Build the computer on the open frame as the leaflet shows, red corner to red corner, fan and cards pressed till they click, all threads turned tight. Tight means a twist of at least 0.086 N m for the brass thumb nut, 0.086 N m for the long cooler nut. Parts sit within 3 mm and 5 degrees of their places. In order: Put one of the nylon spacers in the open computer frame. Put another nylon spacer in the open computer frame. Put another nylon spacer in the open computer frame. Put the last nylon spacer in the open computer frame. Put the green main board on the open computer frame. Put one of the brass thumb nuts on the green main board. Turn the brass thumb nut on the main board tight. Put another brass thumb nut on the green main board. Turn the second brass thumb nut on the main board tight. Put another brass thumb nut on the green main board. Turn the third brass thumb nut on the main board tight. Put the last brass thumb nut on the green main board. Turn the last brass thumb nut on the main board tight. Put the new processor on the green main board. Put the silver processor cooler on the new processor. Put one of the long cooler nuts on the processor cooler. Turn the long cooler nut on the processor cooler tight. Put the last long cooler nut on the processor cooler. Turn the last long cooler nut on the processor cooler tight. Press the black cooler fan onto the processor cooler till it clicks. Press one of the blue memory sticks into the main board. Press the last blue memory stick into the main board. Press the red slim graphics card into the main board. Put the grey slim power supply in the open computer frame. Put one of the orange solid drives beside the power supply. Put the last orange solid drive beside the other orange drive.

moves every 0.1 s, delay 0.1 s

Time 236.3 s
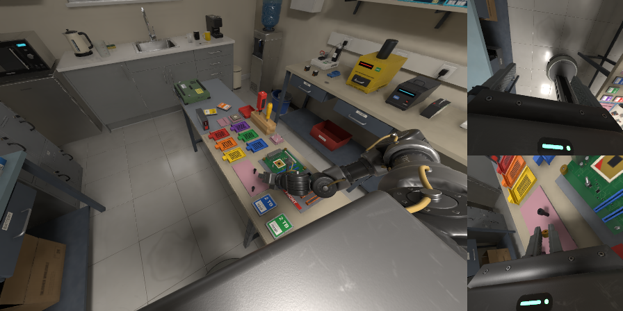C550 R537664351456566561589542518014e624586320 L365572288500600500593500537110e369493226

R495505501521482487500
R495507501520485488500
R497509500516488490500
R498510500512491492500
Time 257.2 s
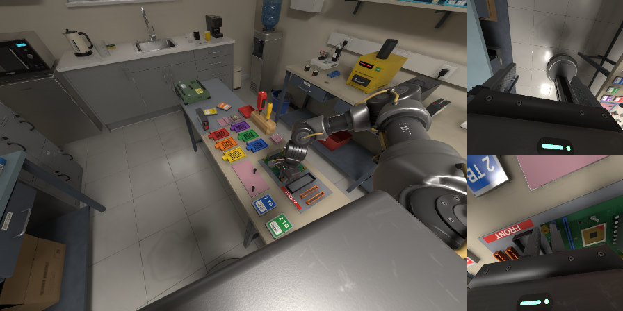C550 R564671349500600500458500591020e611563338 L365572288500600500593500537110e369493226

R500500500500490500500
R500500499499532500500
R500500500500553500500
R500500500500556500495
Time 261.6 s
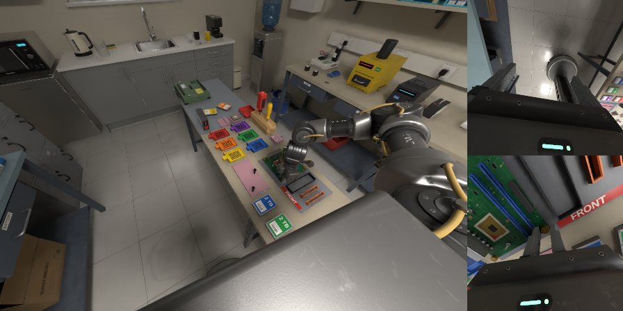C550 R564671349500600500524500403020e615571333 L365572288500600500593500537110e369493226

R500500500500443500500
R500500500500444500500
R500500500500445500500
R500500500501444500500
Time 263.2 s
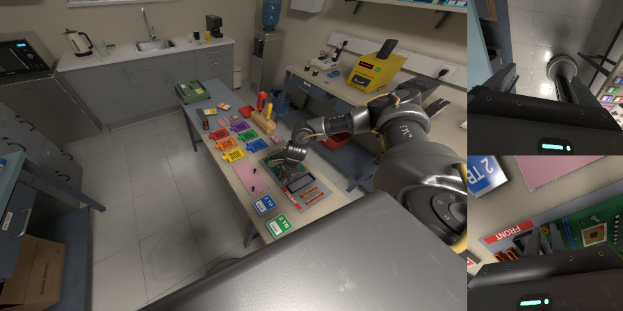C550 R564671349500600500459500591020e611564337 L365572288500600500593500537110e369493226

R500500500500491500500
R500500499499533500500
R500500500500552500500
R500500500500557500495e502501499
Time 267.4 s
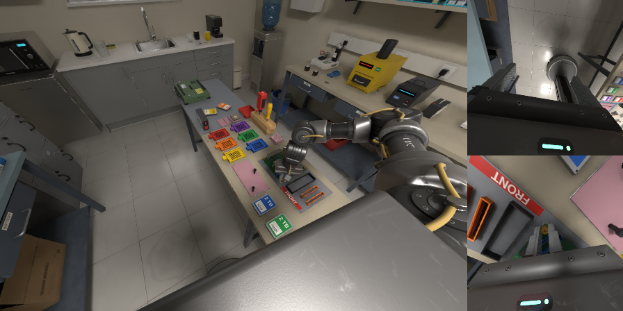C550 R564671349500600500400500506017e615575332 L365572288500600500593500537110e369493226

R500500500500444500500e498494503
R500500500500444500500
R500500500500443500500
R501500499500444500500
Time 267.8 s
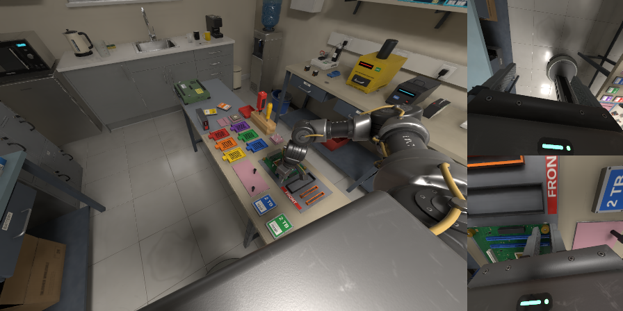C550 R564671349500600500428500431021e615573333 L365572288500600500593500537110e369493226

R500500499500444500500
R500500500500444500500e498494503
R500500500500444500500
R500500500500443500500
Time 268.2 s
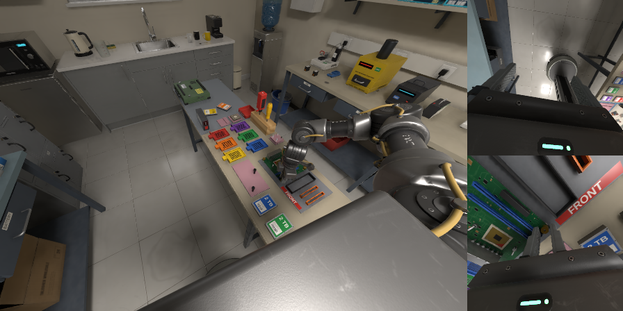C550 R564671349500600500502500400021e614571334 L365572288500600500593500537110e369493226

R500500499500444500500
R500500500500444500500
R500500500500444500500e497495503
R500500500500444500500
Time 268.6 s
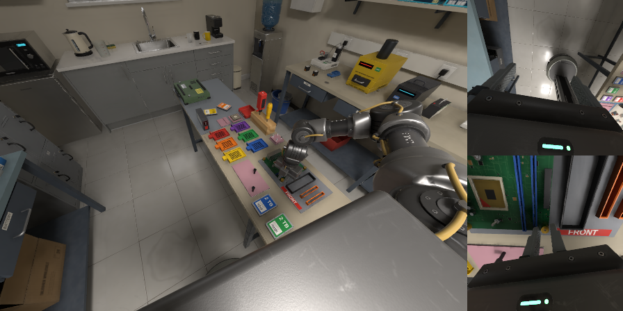C550 R564671349500600500576500435021e614570334 L365572288500600500593500537110e369493226

R500499500500443500500
R500499500500444500500
R500500500500445501500e500495501
R500500500500444501500
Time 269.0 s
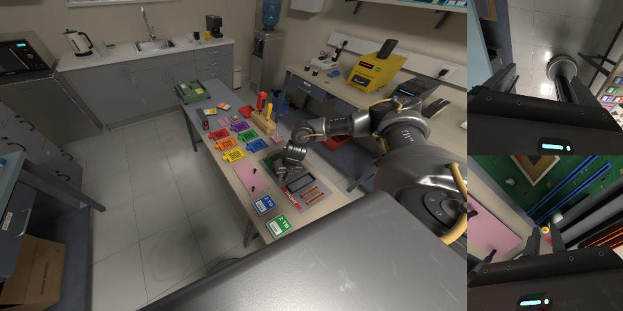C550 R564671349500600500599500512021e613568335 L365572288500600500593500537110e369493226

R500500500500443500500
R500500500500444500500
R500500500500444500500e497494503
R500500500500444500500
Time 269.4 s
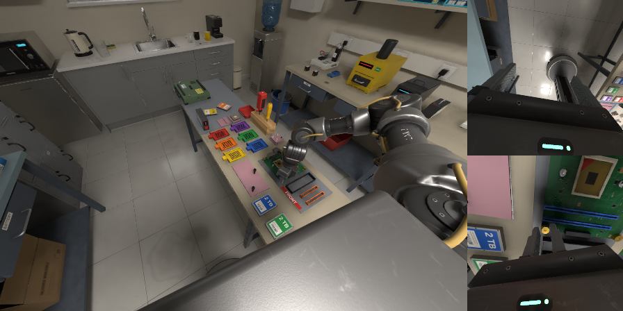C550 R564671349500600500557500582021e612567336 L365572288500600500593500537110e369493226

R500499500500444500500
R501500499500444500500
R500500500500444501500e498494502
R500500500500444500500
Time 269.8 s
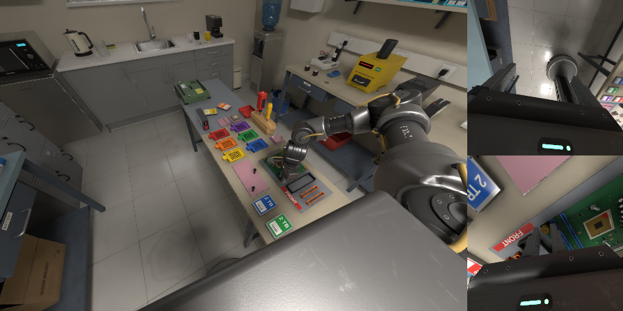C550 R564671349500600500478500598021e612565337 L365572288500600500593500537110e369493226

R500499500500451500489
R500500500500490500500
R500500500500532500500
R500500500500552500500
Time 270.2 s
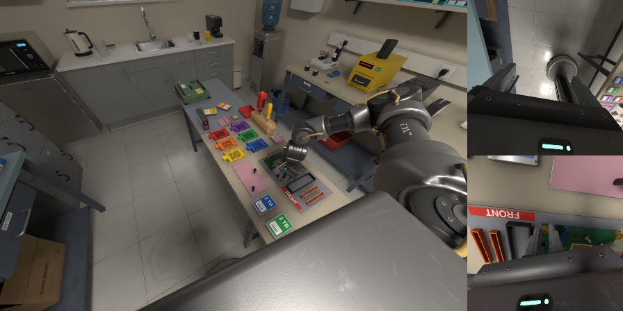C550 R564671349500600500430500571014e611563337 L365572288500600500593500537110e369493226

R500500500500556500500e503503498
R500500500500556500495
R500500500500556500500
R500500500500556500500
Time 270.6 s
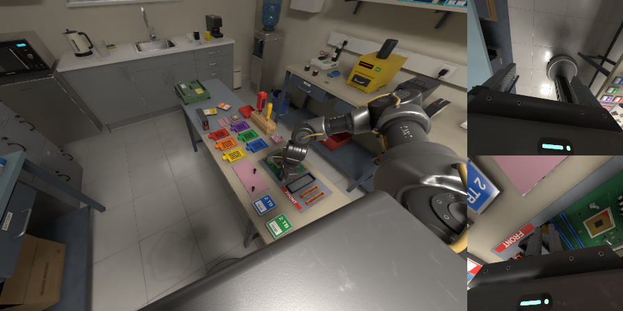C550 R564671349500600500502500600014e612565336 L365572288500600500593500537110e369493226

R500500500500557500500e501502499
R500500500500556500500
R500500500500556500500
R500500500500556500500
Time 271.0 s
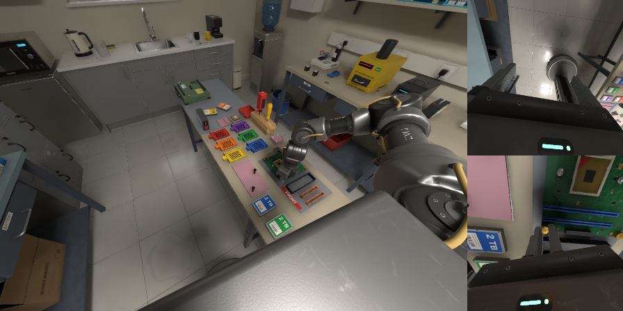C550 R564671349500600500576500565014e613567336 L365572288500600500593500537110e369493226

R500500499500557500500
R500500499500556500500e501502499
R500500499500556500500
R500500499500556500500
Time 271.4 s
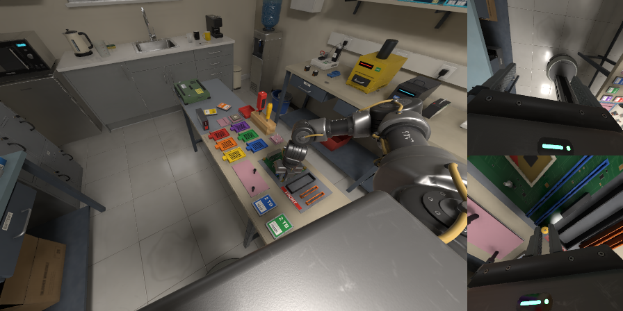C550 R564671349500600500599500488014e614569335 L365572288500600500593500537110e369493226

R500500499500557500500
R500500499500556500500e501502499
R500500500500557500500
R500500500500556500500
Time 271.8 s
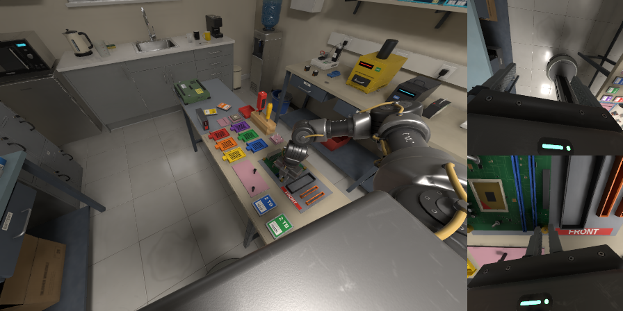C550 R564671349500600500558500419014e614570334 L365572288500600500593500537110e369493226

R500500500500556500500
R500500500500557500500
R500500500500556500500e502501499
R500500500500556500500
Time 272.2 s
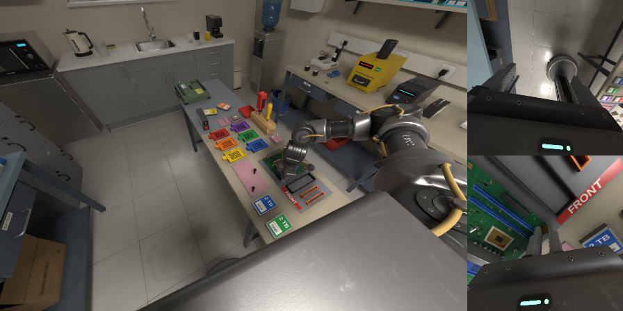C550 R564671349500600500478500402014e615573333 L365572288500600500593500537110e369493226

R500500500500556500500
R500500500500556500500
R500500500500557500500e501502499
R500500500500557500500
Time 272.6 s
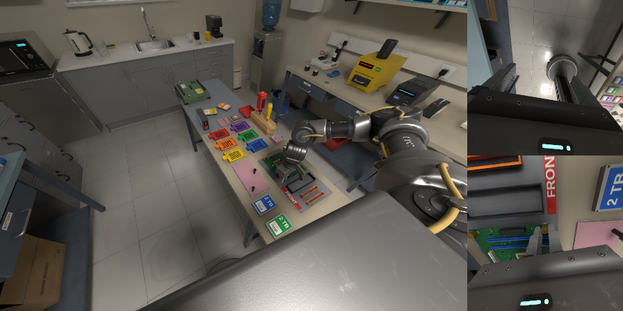C550 R564671349500600500414500450014e615574332 L365572288500600500593500537110e369493226

R500500500500552500500
R500500500500533500500
R500500500500512500500
hold
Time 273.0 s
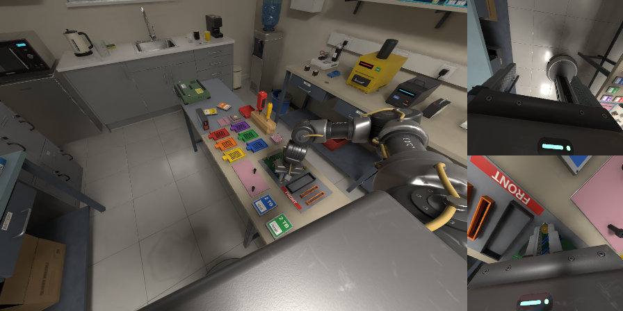C550 R564671349500600500401500517014e616575332 L365572288500600500593500537110e369493226

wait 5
R500501500
hold
hold
R500501500500477500510
R500501500500454500507e499496502
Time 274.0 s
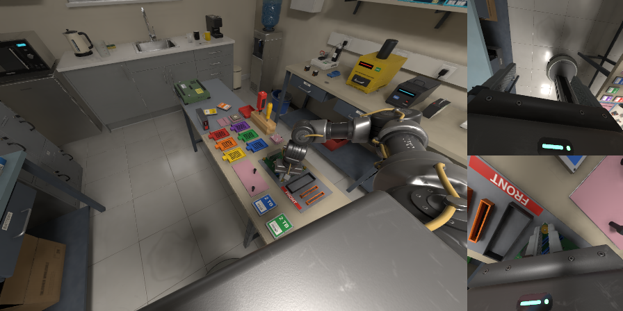C550 R564671349500600500402500519014e616575332 L365572288500600500593500537110e369493226

R500501500500444500500
R500501500500443500500
R500500500500443500500
R500500500500444501500e499494502
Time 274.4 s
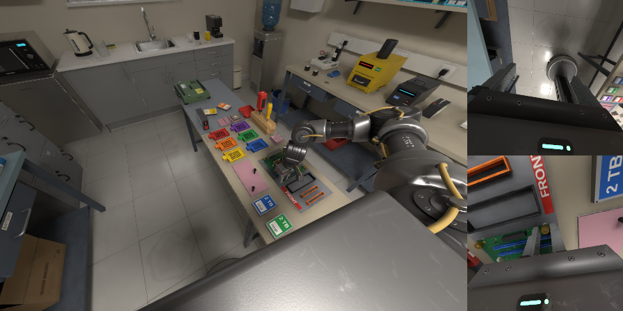C550 R564671349500600500415500447021e615574333 L365572288500600500593500537110e369493226

R500500500500444500500
R500499500500445500500
R500499500500443500500
R500500500500443500500
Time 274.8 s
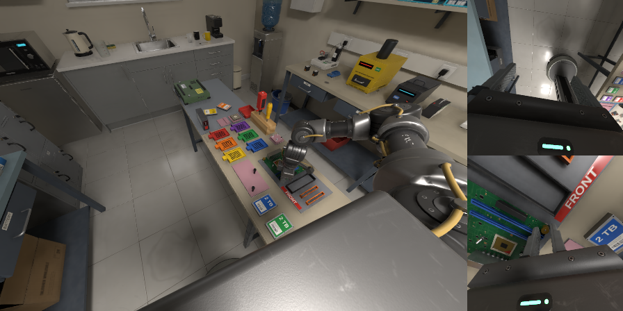C550 R564671349500600500481500402021e614572334 L365572288500600500593500537110e369493226

R500500499500444500500e498496502
R500500499500444500500
R500500500500444500500
R500500500500443500500e499495502
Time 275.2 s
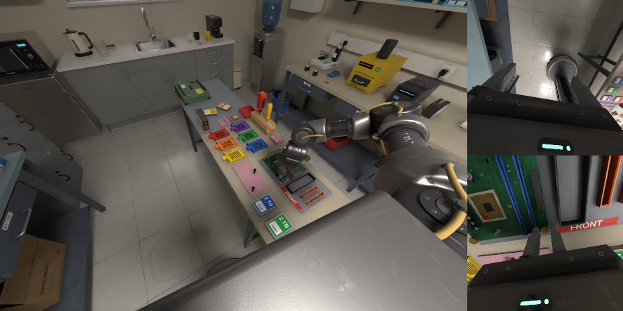C550 R564672349500600500560500420021e614571334 L365572288500600500593500537110e369493226

R500500500500443500500
R500500500500445500500
R500500500500444500500e499495502
R500499500500444500500
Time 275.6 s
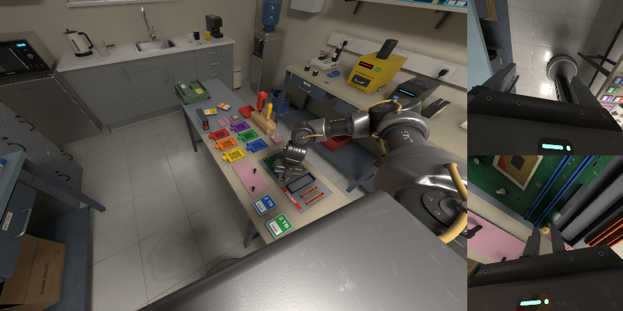C550 R564672349500600500600500491021e613569335 L365572288500600500593500537110e369493226

R500499500500444500500
R500500500500443500500
R500500500500443500500e499494502
R500500500500444500500
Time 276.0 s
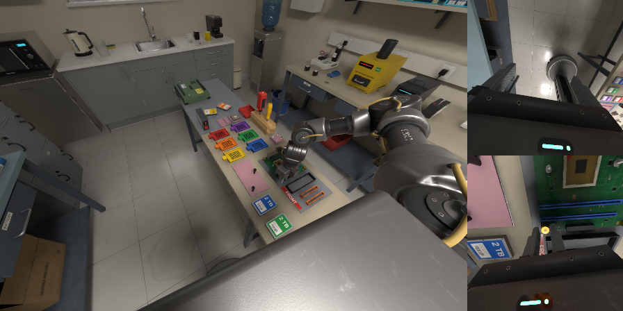C550 R564671349500600500573500568021e613567336 L365572288500600500593500537110e369493226

R500500500500445500500
R500500500500444500500
R500500500500444500500e497493503
R500500500499444500500
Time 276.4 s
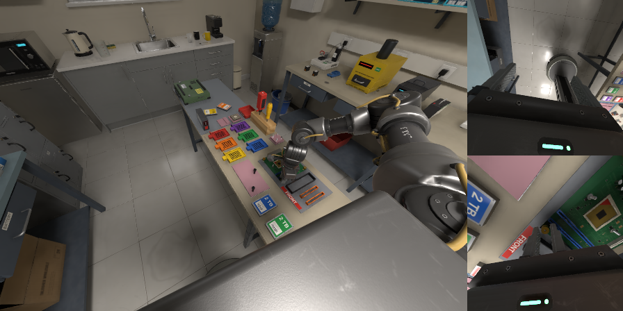C550 R564671349500600500499500600021e612566336 L365572288500600500593500537110e369493226

R500499500500444500500
R500500500500451500489
R500500500500490500500
R501500500500531500500
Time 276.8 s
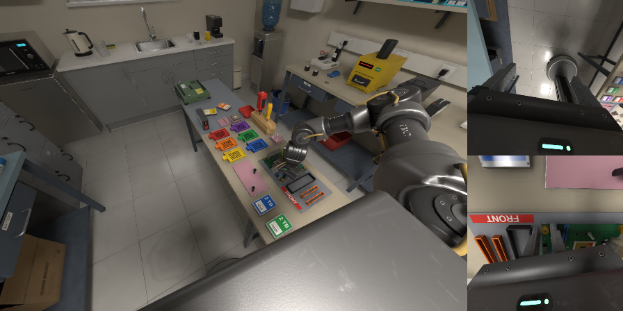C550 R564671349500600500429500570020e611564337 L365572288500600500593500537110e369493226

R500500500500552500500e501503499
R500500500500557500500
R500500500500556500495
R500500500500557500500
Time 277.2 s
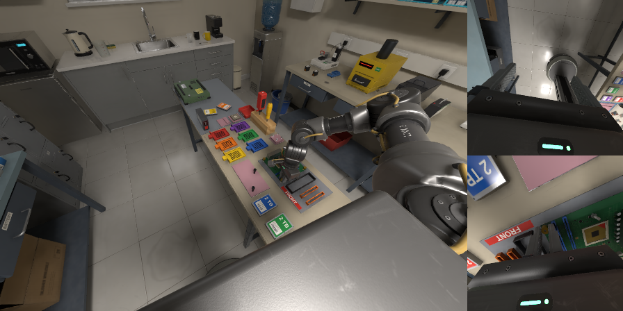C550 R564671349500600500482500598014e611565337 L365572288500600500593500537110e369493226

R500500500500556500500e502504498
R500500500500556500500
R500500500500556500500
R500500499500556500500e501502499
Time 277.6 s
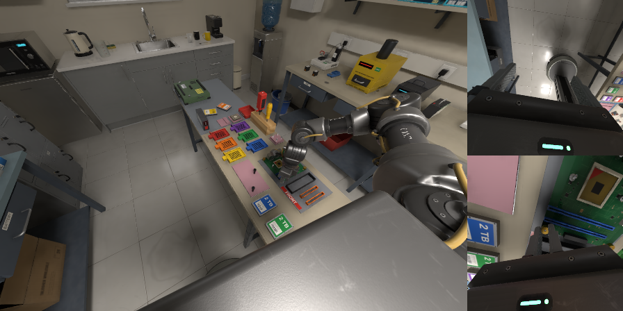C550 R564672349500600500561500579014e612567336 L365572288500600500593500537110e369493226

R500500499500556500500
R500500499500556500500
R500500499500557500500
R500500499500557500500
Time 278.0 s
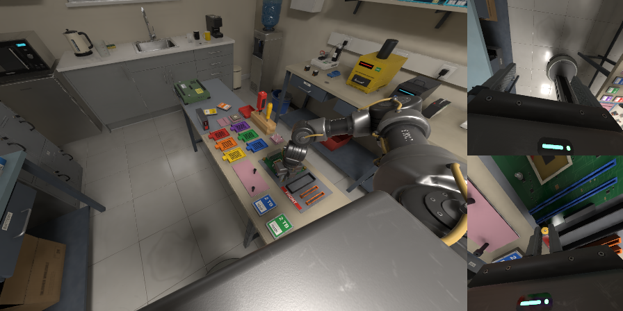C550 R564671349500600500600500509014e613568335 L365572288500600500593500537110e369493226

R500500499500557500500e501502499
R500500499500556500500
R500500499500556500500
R500500499500557500500
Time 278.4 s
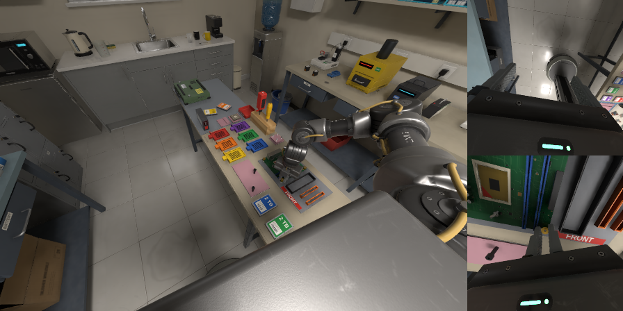C550 R564671349500600500573500432014e614570334 L365572288500600500593500537110e369493226

R500500499500557500500
R500499499500556500500e500503499
R500499500500556500500
R500499500500556500500
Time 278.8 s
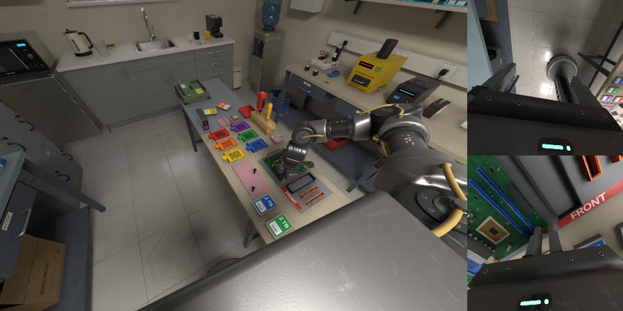C550 R564671349500600500498500400014e615572333 L365572288500600500593500537110e369493226

R500499500500556500500e500503499
R500500500500486500500
hold
hold
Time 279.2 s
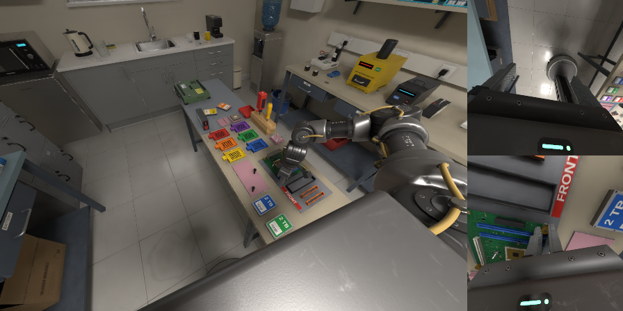C550 R564672349500600500452500412014e615573333 L365572288500600500593500537110e369493226

hold
hold
R500500499500522500500
R500500499500541500500
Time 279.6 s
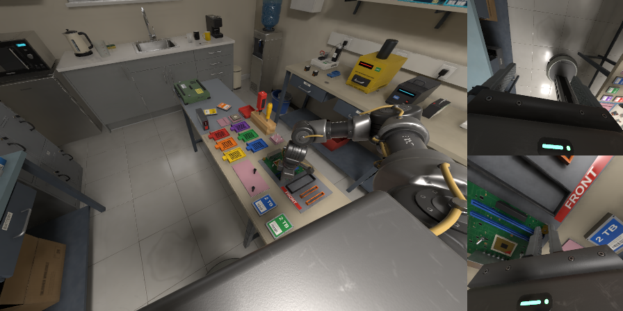C550 R564672349500600500470500405014e615573333 L365572288500600500593500537110e369493226

R500500499500532500500
hold
R500500500500503500500
hold
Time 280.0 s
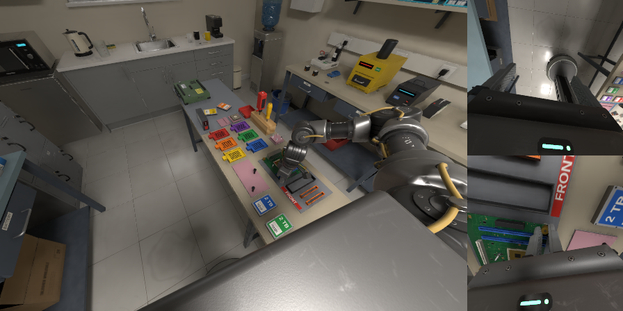C550 R564672349500600500436500423014e615574332 L365572288500600500593500537110e369493226

hold
R500500500500500500510
R500500500500500500506
hold
hold
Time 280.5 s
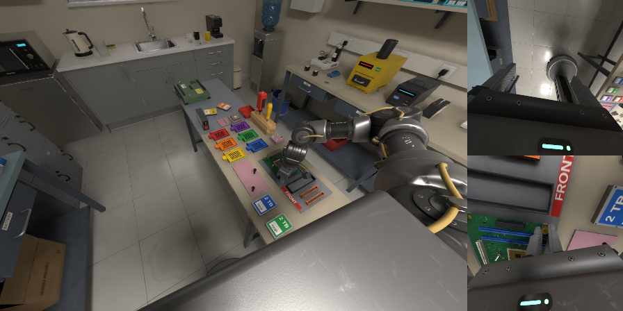C550 R564672349500600500436500423017e615574332 L365572288500600500593500537110e369493226

R500497500
R500482498
R499467497500499500500
R499462493500496500500
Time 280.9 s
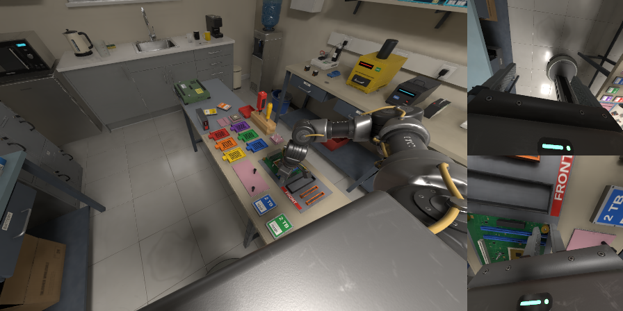C550 R564669348500600500436500423020e616572332 L365572288500600500593500537110e369493226

R498464487500493500500e506477500
R497471481500490500500e502475502
R496477477500488500500e500475503
R496485476499488500500e498482503
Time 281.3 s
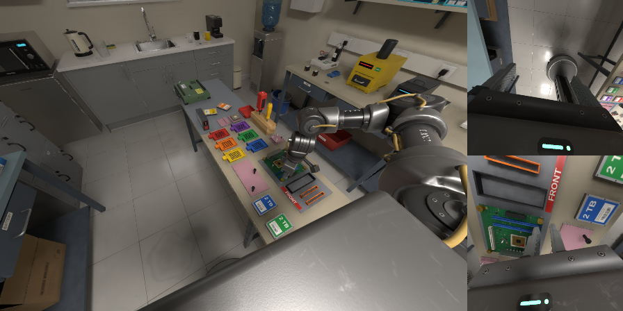C550 R563654344500600501443500418020e618563332 L365572288500600500593500537110e369493226

R497491477499488500500e496487503
R498496483500491500500e496494502
R498499490500495500500
R499500495499498500500
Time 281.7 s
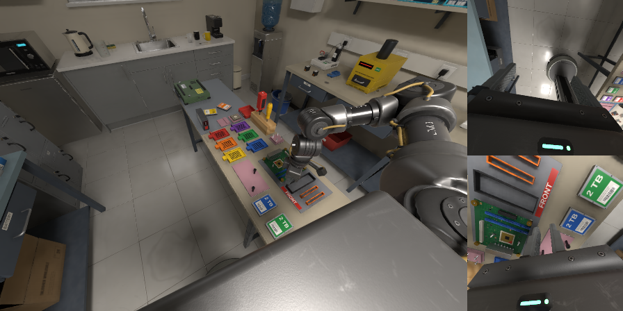C550 R562649334500600501458501409020e618557333 L365572288500600500593500537110e369493226

hold
hold
hold
B496500495
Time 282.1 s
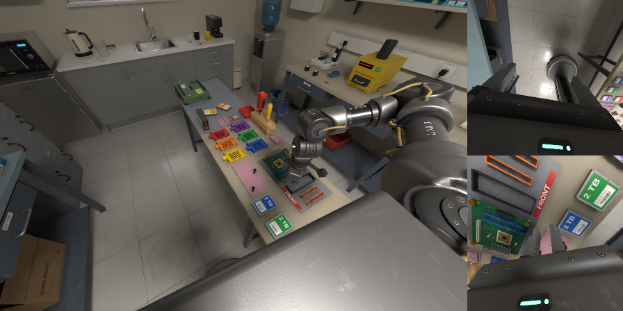C550 R562649333500600500459500409020e617558333 L365572288500600500593500537110e369493226

B489500487
B480500477
B472501467
R503499497 L504497497 B464501457
